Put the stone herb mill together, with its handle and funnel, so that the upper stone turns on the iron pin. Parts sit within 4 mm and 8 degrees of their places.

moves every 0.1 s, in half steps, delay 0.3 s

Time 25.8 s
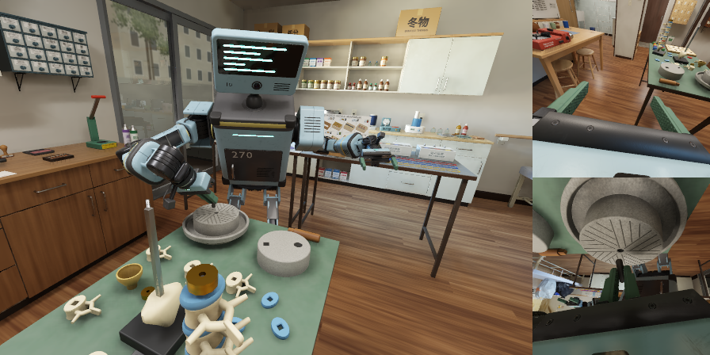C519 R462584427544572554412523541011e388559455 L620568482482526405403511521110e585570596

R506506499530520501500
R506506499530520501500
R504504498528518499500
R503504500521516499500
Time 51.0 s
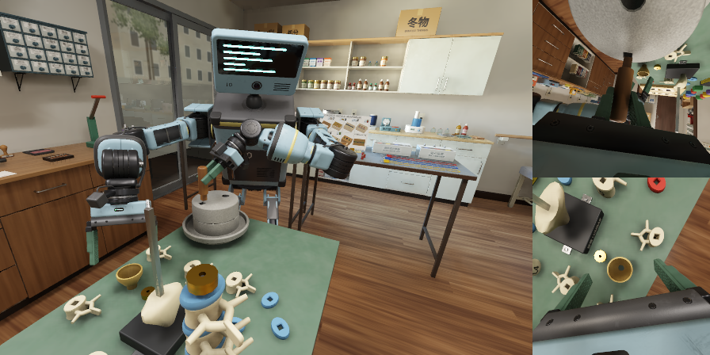C519 R425592363509593464403500475109e387546453 L455564418436560453560500420026e564552444

L500520500
L500526500
L498536499
L498540499
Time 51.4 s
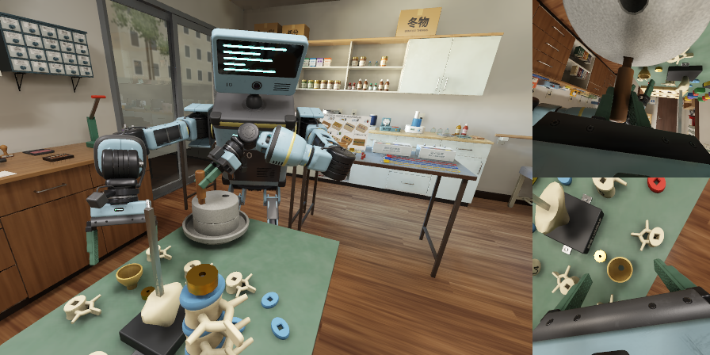C519 R425592363509593464403500475109e387546453 L453567417435560453559500419026e563554444

L498512499
R500498500
hold
hold
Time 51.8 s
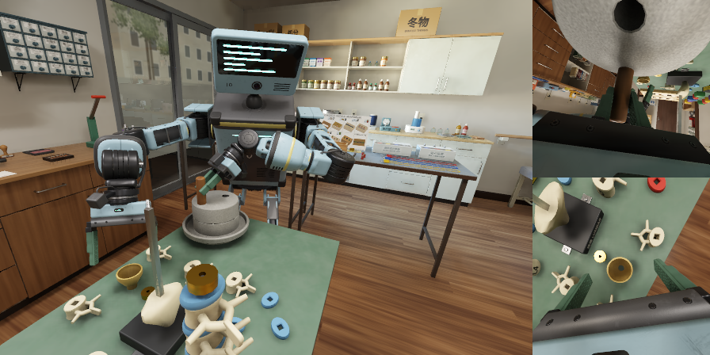C519 R425592363509593464403500475109e387546453 L453572417436561453559500419026e563556445

hold
L502504497501494498500
L505504494501486498500
L509502492498478499500
L511502489498474499500
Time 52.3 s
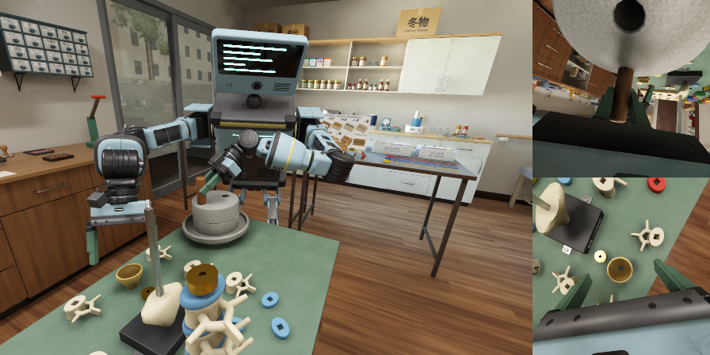C519 R425592363509593464403500475109e387546453 L453572417436561453559500419026e563556445

L515502487500470497500
L517504488501468498500
L515504491501470498500
L517504491500470497500
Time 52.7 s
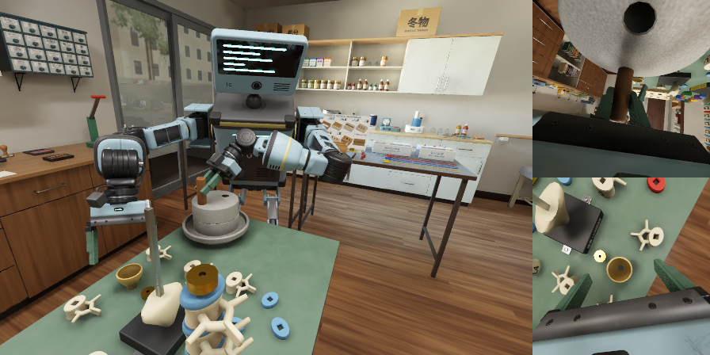C519 R425592363509593464403500475109e387546453 L454572416443561444571500429026e559557444

L519502489500474497500
L519502489501478498500
L513502493498486499500
hold
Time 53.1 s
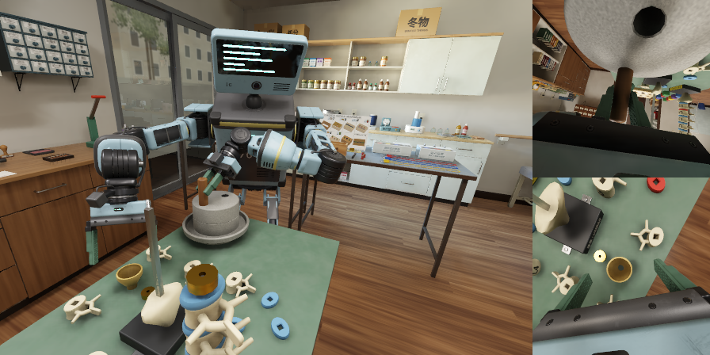C519 R425592363509593464403500475109e387546453 L456572415455561434583501444026e555556444

L509502495500496497500
hold
hold
L511504493500492497500
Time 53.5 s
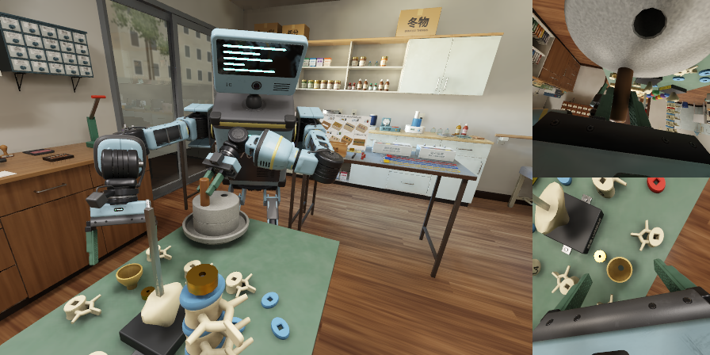C519 R425592363509593464403500475109e387546453 L457572415459560431586501450026e554557444

L512504491500488497500
L513504493500486497500
L513504493501484496500
L513504493501486496500
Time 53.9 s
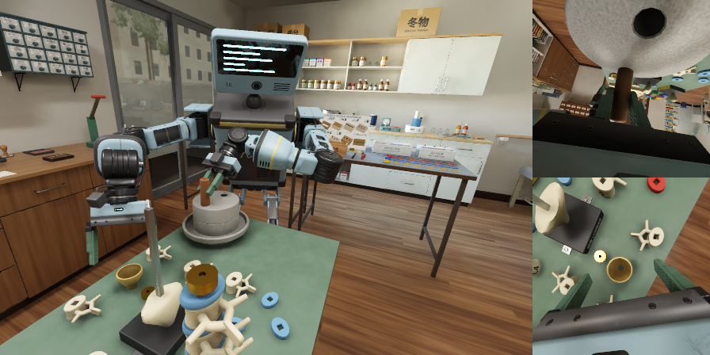C519 R425592363509593464403500475109e387546453 L457572414461560431588502452026e553557444

L513504493500488497500
L512504494500490497500
hold
hold
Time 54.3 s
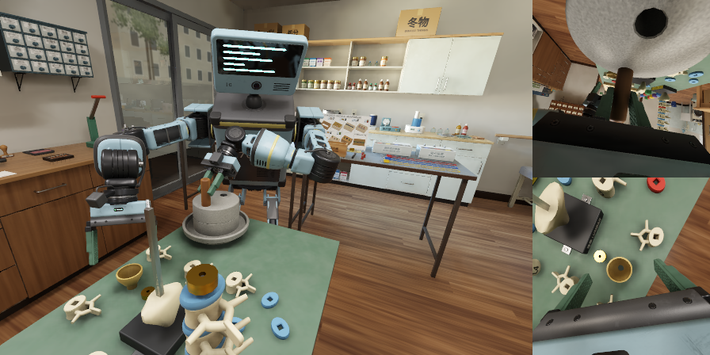C519 R425592363509593464403500475109e387546453 L458572414467561428591502459026e551556444

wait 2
R504506498500500500464 L509502495500496497540
R507514498 L509502495500496497540
R508518496502500501500 L506500495500498497540
R507520498 L502496501
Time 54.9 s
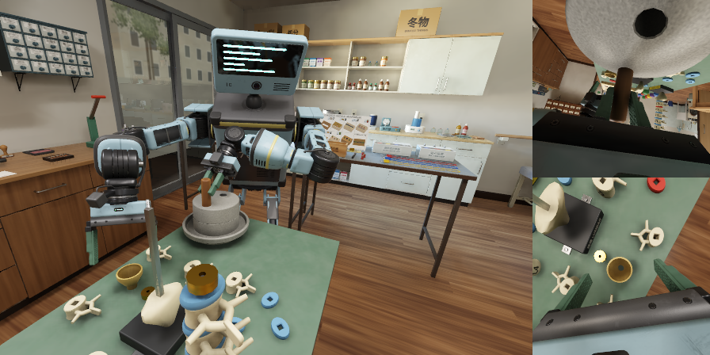C519 R425593363509593464403500475108e388546452 L459572414468561427592501461030e550556444

R504532498 L503490510
R503542500 L507484518
R503538500 L517476531e509472495
R501526498 L528468539e521456493
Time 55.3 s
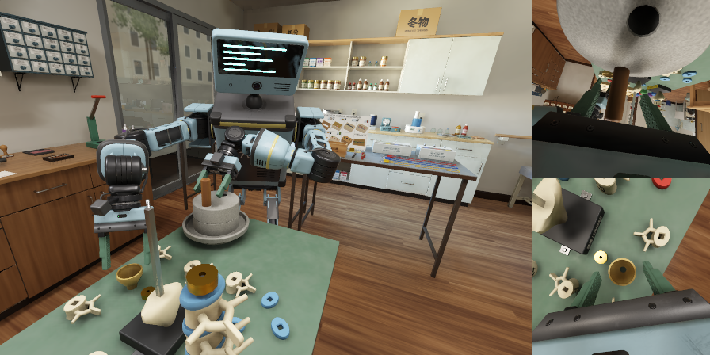C519 R426597362509593465403500475073e389548452 L460572414470561427592500462070e550556444

R500514500 L553468533e546444496
L574478519e573458501
L592486506
R502500501 L596490494
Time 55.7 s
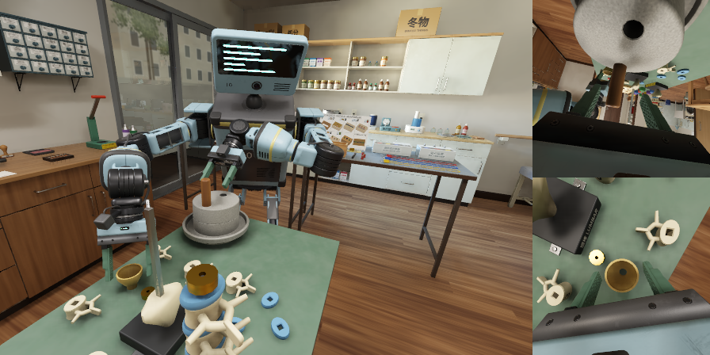C519 R427604362509593465403500475073e390551452 L466566421469561427592500462070e556547443

L596490481
L591492467
L585492452
L578492442
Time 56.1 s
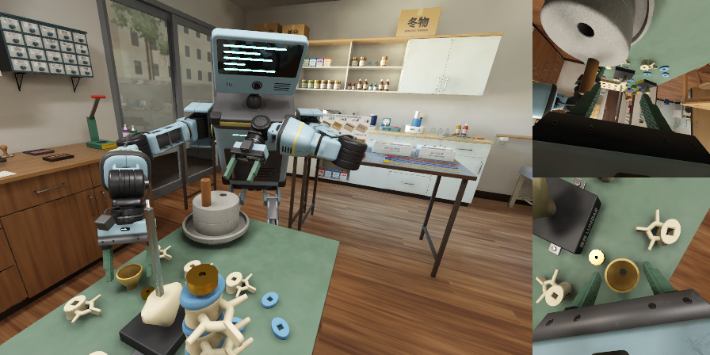C519 R427604362509593465403500475073e390551452 L484563421469561427592501462070e571545445

L567492440
L557492446
L539496462
L523498477
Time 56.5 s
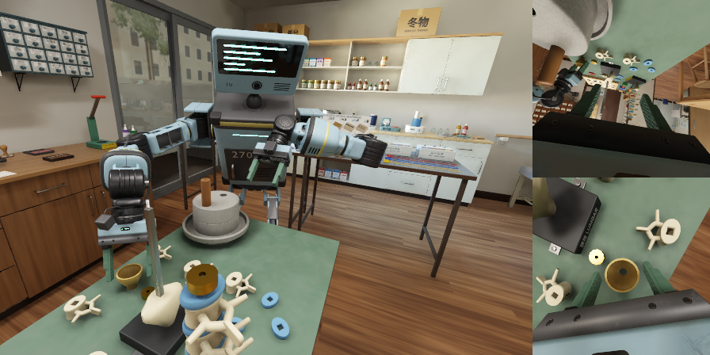C519 R427604362509593465403500475073e390551452 L503561409470561427592500462070e595544454

L511498489
hold
hold
hold
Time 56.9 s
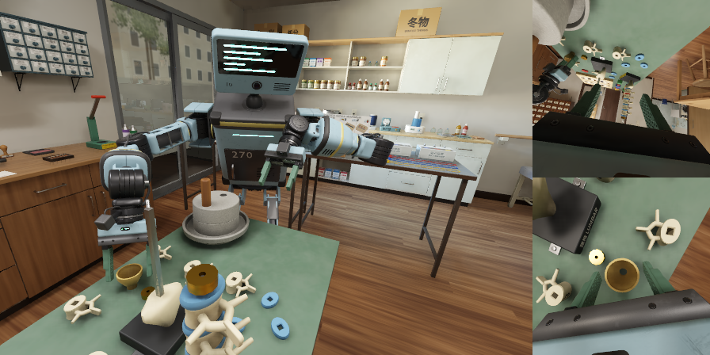C519 R427604362509593465403500475073e390551452 L510560403470561427592500462070e599544457

hold
R500500500500498500460
R500500500500498500460
R498500499500500500460
R498500499500500500460
R500500500500500500490
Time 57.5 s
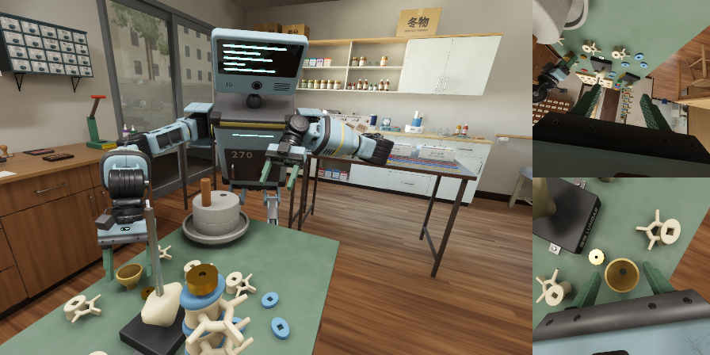C519 R427604362509593465403500475064e390551452 L510560403470561427593500462070e599544457

R500500500500500500490
R500494500500500500490
R500482500
R499460507
R500438520
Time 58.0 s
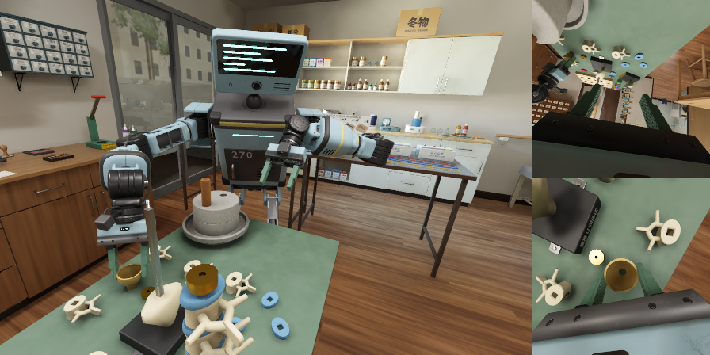C519 R427604362509593465403500475052e390551452 L510560403470561427593500462070e599544457

R499426537500496500500
R497422559500492500500
R498424574503492500500
R499426580503492500500
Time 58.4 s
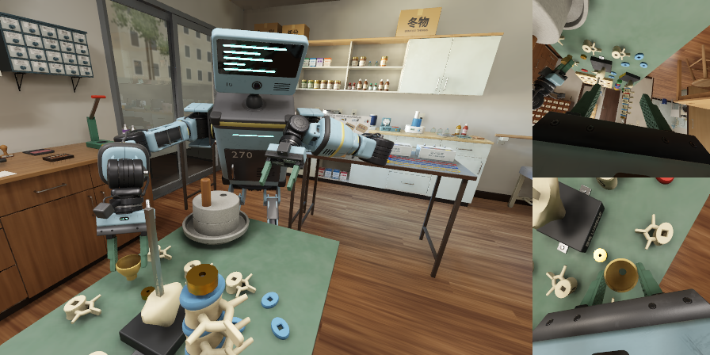C519 R427594365509593465403500474052e385546454 L510560403470561427592500462070e599544457

R499426580501490498500e448466538
R499428583501490498500
R507432586503490500500
R517438589503490500500
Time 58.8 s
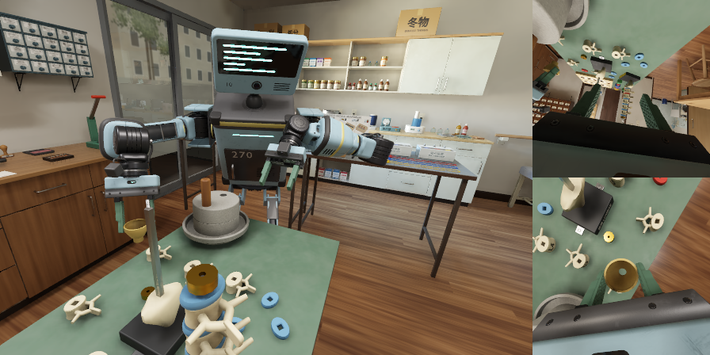C519 R426577381511593465405499468052e373540462 L510560403470561427592500462070e599544457

R528450590501490498500
R542466596501488498500
R555484596502488501500
R565500589502488501500e500490500
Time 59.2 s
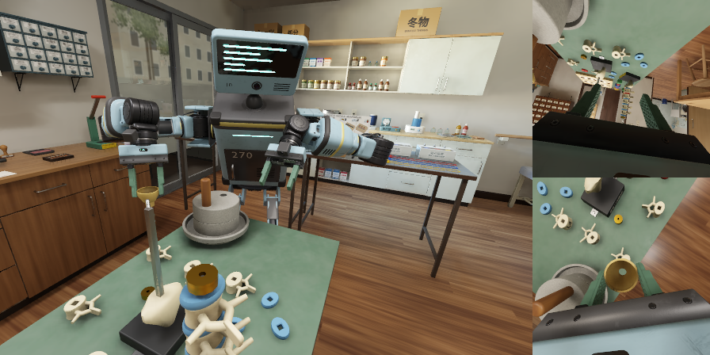C519 R428563399514593466408500462052e365535469 L510560403470561427592500462070e599544457

R574516580503490500500e513492487
R578528576503490500500
R576534569501490498500
R572534561501492498500
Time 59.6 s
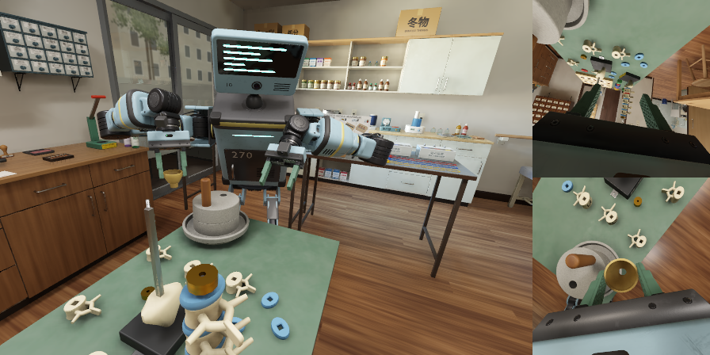C519 R440561419516593467411499454052e365533469 L510560403470561427592500462070e599544457

R557528547501494498500
R538518532500496500500
R521510519
R508504506500498500500
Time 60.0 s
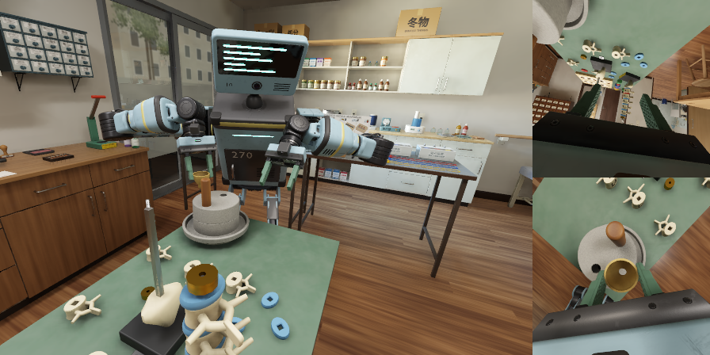C519 R456568433518593469414500449052e372535463 L510560403470561427593500462070e599544457

hold
hold
hold
hold
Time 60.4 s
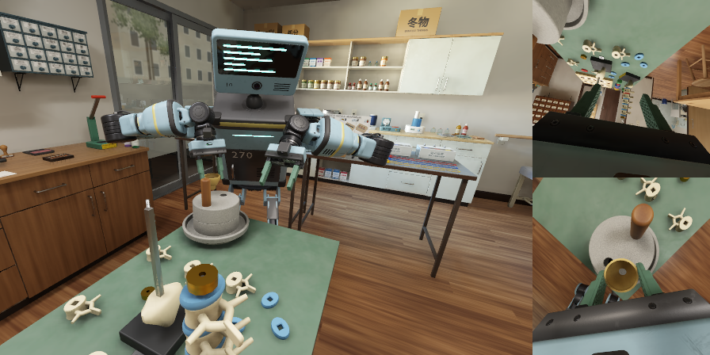C519 R460570436519593469415500447052e374535461 L510560403470561427593500462070e599544457

R511502499
R525504497
R539506495500500503500
R545508494
R532516497e530502481
